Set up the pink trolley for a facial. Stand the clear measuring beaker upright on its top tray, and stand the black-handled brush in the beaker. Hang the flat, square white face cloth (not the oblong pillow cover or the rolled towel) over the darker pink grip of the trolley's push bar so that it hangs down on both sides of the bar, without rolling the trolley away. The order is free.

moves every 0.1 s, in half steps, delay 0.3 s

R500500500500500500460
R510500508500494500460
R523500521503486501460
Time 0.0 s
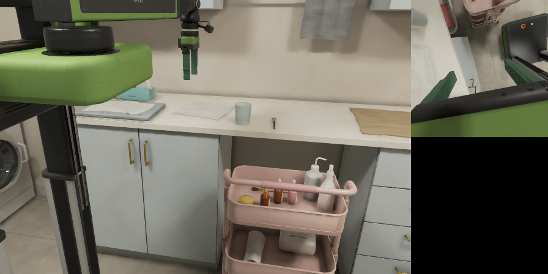C521 R486557565500600500479500402110e477490542

R544500538506474501460
R560500554507466500460
R573500564509458499470
R581498569509456499500
R586498568509454496500
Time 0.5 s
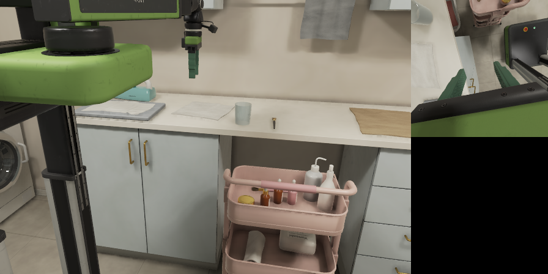C521 R490557569500600502488502401057e480490544

R587498567509454496500
R591498565509454496500
R592498564510454493500
R596498561510454493500
R596498559510454493500
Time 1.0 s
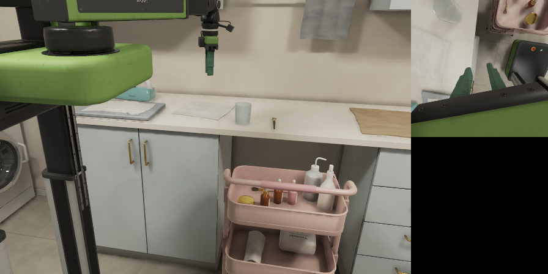C521 R507557582499600507519507402034e494490554

R601496558509454492500
R601496555509454492500
R605496553509454489500
R608496551509454489500
R608496548509454489500
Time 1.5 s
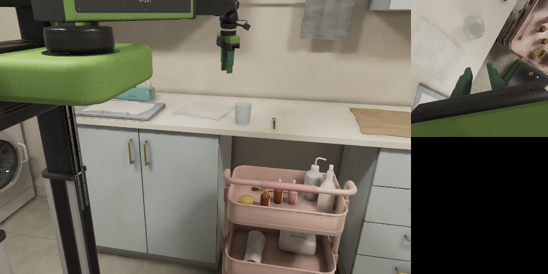C521 R526557594500599513550512414034e511490563

R610496547509456489500
R611496544508456487500
R614496542507456486500
R616494538507456486500
R620494536509456485500
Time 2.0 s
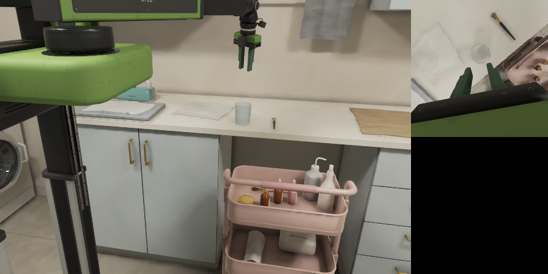C521 R547556605501598520575512435034e530490571

R620494533508456483500
R621494531508456483500
R607494528506462484500
R587496519504470488500
R558496512503480491500
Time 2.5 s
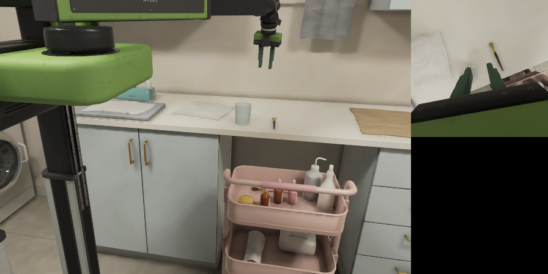C521 R571555612504597525592506462034e550490576

hold
hold
hold
hold
hold
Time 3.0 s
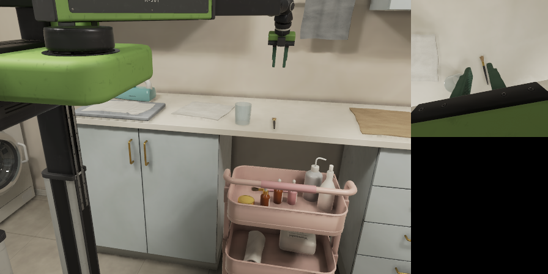C521 R585555616506596529598500479034e564490578

R500502500
R500510500e501510502
R500520500e501520502
R500534500e501534502
R500546500e501546502
R500558500e502554503
R500568500e503558508
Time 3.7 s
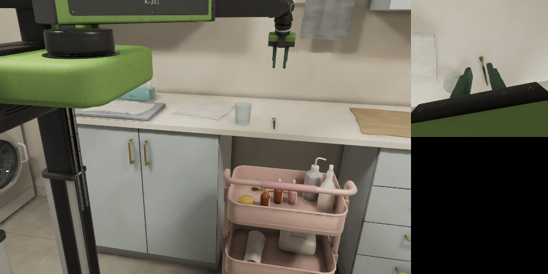C521 R585556616506596529598500479034e564492578

R500574500e501560509
R500574500e502560506
R500572500e501560504
R502570499e501560502
R502572499e501560502
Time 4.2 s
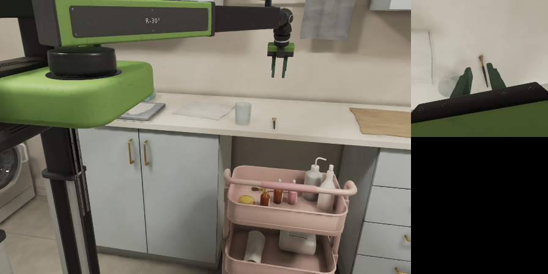C521 R585568616506596528598500479034e564502578

R502572499e501560502
R500572500e501560502
R500572500e501560502
R500570500e501560502
R500570500e501560502
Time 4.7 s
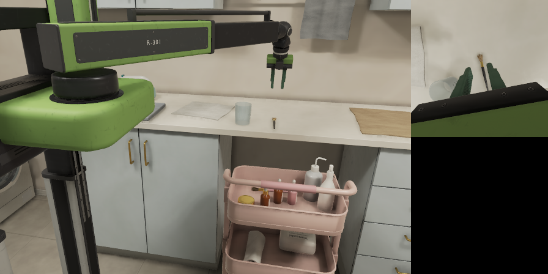C521 R585580615506596527598500479034e564515579

R500572500e501560502
R500570500e501560502
R500570500e501560502
R500572500e501560502
R500570500e501560502
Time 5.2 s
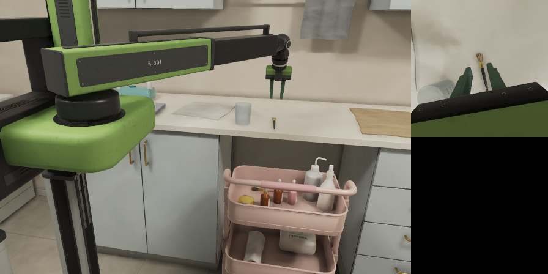C521 R585593616506596527598500479034e564527579

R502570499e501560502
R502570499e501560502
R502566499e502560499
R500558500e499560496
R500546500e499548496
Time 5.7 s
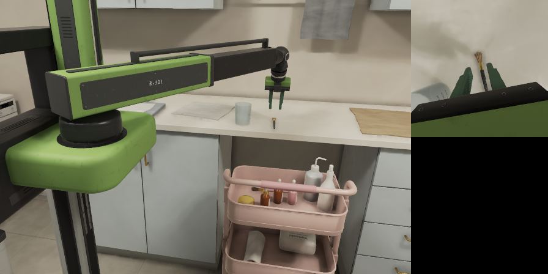C521 R585605616506596527598500479034e564540579

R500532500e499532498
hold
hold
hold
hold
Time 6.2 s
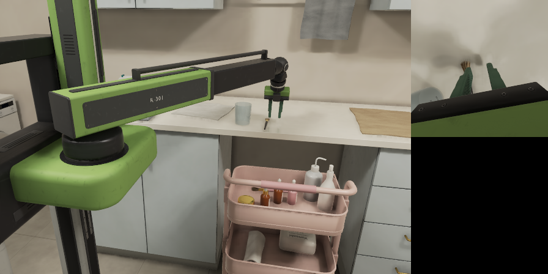C521 R585615616506596529598500479034e564551578

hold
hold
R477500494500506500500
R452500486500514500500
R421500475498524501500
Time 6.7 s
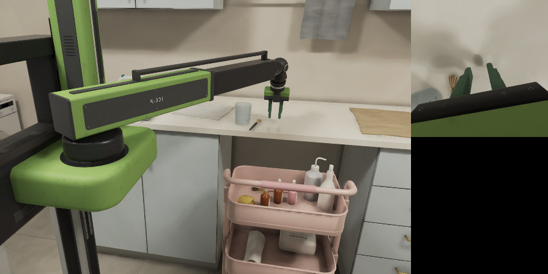C521 R585615616506596529598500479034e564551578

R403500468498528501500
R408500470500526500500
R429500475500522500500
R457500485
hold
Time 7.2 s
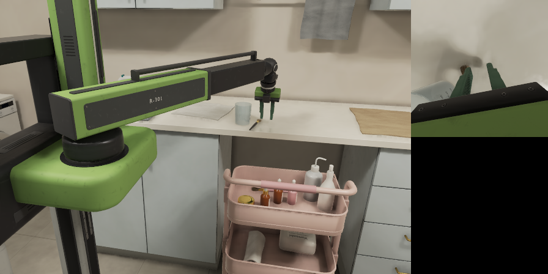C521 R573615612510596527594500467034e553551575

R493500497
hold
hold
hold
hold
R502502499
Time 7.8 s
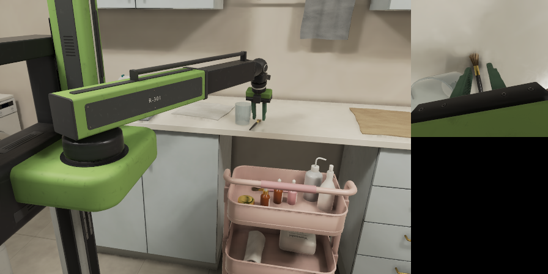C521 R566615609512596527591500460034e542551572

hold
R500504500
R500506500
R500508500
R500510500
R500510500
R500512500
R500512500
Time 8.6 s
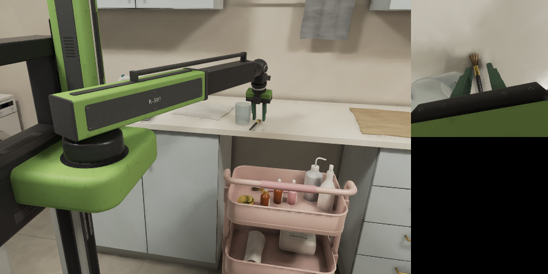C521 R566616609512596527591500460034e542552572

R500514500
R500514500
R500514500
R500512500
R500512500
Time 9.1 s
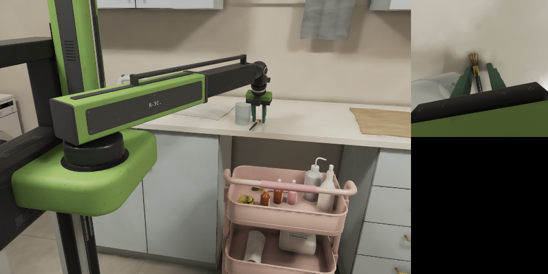C521 R566619609512596527591500460034e542555572

R502512499
R500500500e500498500
hold
hold
hold
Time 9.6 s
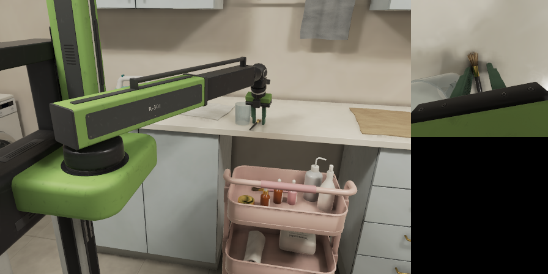C521 R566621609512595527591500460034e542557572

hold
R500500500500500500466
hold
hold
hold
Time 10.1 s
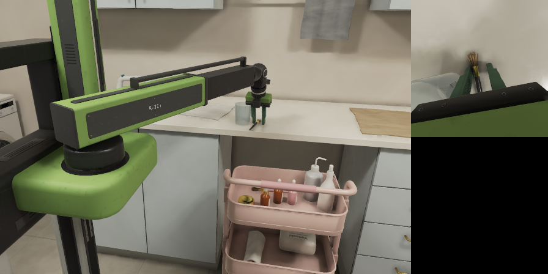C521 R566621609512596527591500460034e542557572

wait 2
R500498500
R500490500e500490500
R500478500e501478502
R500470500e501470502
R500474500e501474502
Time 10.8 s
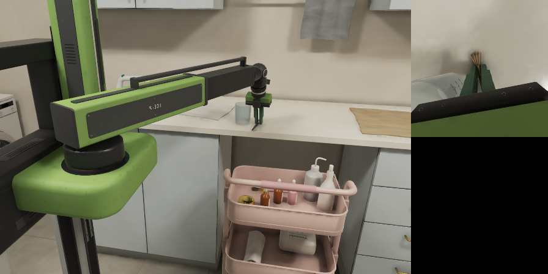C521 R566621609512596527591500460010e542556572

hold
hold
hold
R503498501
R511492509507502496500
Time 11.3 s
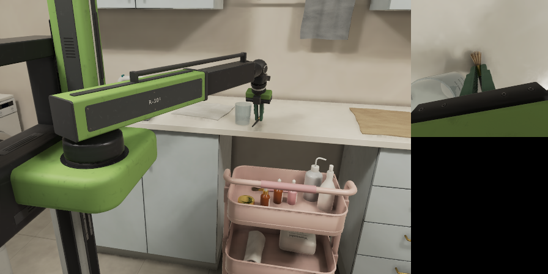C521 R566616609512596527591500460010e542552572

R523484521515504490500
R536474533526508481500
R546462544532510476500
R551452548537510473500
R554442549541510471500
R551434545541510471500
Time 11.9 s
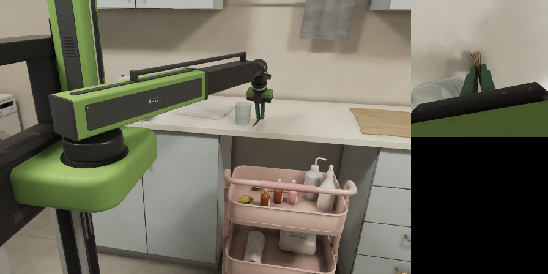C521 R568614612516593532591499458010e542552571

R548426540542510470500
R541418537542510470500
R535414532542508470500
R527408526543508471500
R519404521543506471500
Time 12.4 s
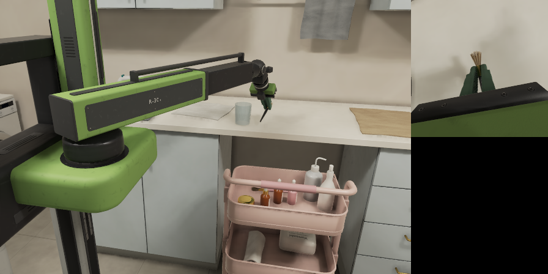C521 R579604621536577553587494451010e539552566

R504398514545506473500
R487394506545504473500
R459392496545502473500
R431392486544500476500
R404402475539496479500
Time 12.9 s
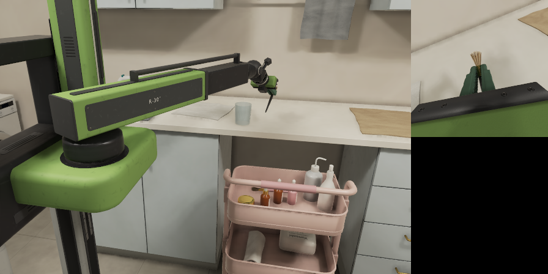C521 R584586627551551569583493444010e534552561

R385414468535494484500
R376426462530492487500
R374436458527492490500
R394448462522492493500
R418462470516494495500
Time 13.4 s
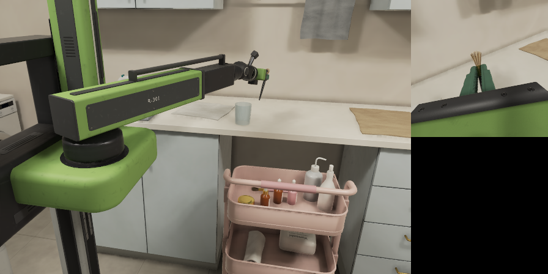C521 R571567624557522579582496443010e518552550

R450478483511496498500
hold
hold
hold
hold
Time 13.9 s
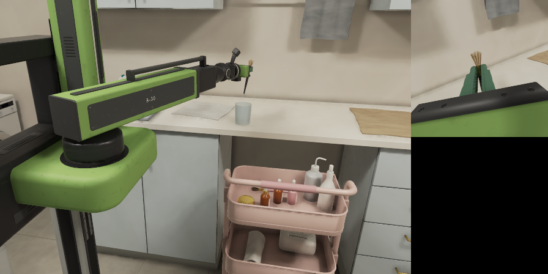C521 R551557617554508584584500446010e502552539

hold
R500506500e500508500
R500520500e500520500
R500536500e500538500
R500552500e500548500
R500568500e501556502
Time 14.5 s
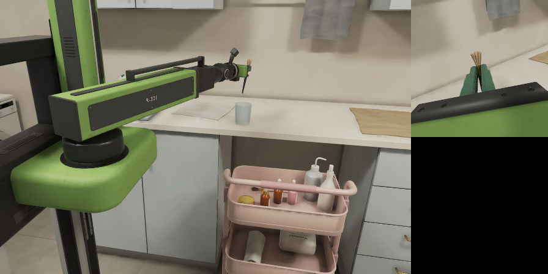C521 R550557616554507584584500446010e501552539

R500574500e501560502
R500572500e501560502
R500568500e500560500
R500566500e500560500
R500564500e500560500
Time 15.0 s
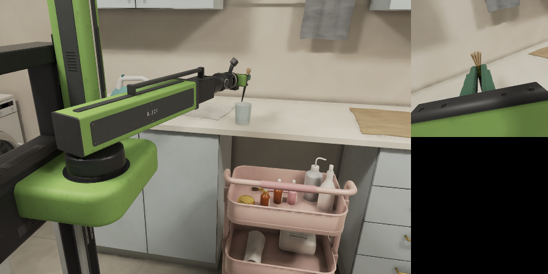C521 R550568617554508584584500446010e501562539

R500566500e500560500
R502564499e500560500
R502564499e502560499
R502558499e502560499
R500548500e500556500
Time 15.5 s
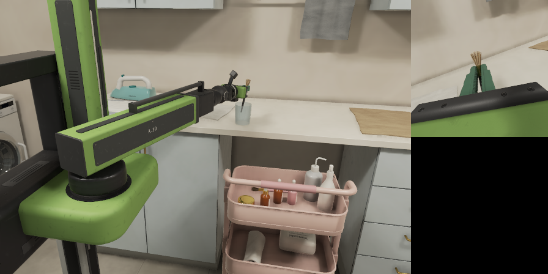C521 R550581617554509584584500446010e501574539

R500530500e500538500
hold
R500504500
hold
hold
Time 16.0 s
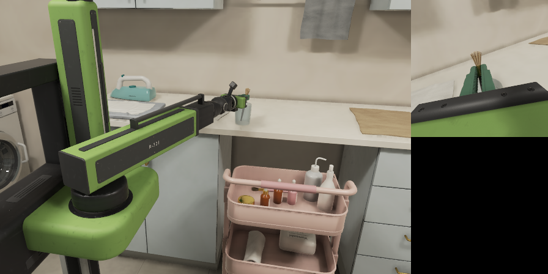C521 R550591617554507584584500446010e501586539

R500500500500500500522
hold
hold
hold
hold
hold
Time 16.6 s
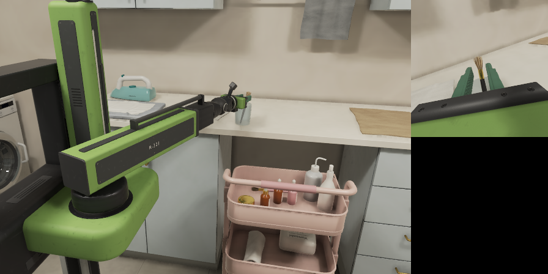C521 R550591617554507584584500446032e501586539

R500498500
R500492500e500492500
R500480500e500482500
R502466499e500466500
R502452499e502454499
R502438499e500446500
R500428500e500442500
